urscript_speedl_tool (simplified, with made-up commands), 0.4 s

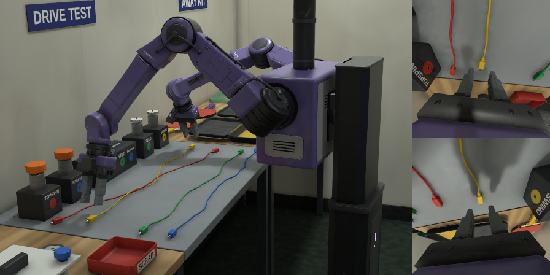R -76 559 2152, 18 91 38, -91 0 42, 34. L -330 561 1469, -15 94 -30, 89 -1 -45, 34. Base. Camera 622, -1 26 97, 100 3 0

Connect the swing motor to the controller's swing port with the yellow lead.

right: speedl(in_tool([-0.001, 0.002, 0.003, 0.00, 0.00, 0.00]), a=5)
right: rq_move(164)
left: speedl(in_tool([-0.002, 0.001, 0.002, 0.00, 0.00, 0.00]), a=5)
left: rq_move(164)
set_base([0.000, 0.000, 0.000])
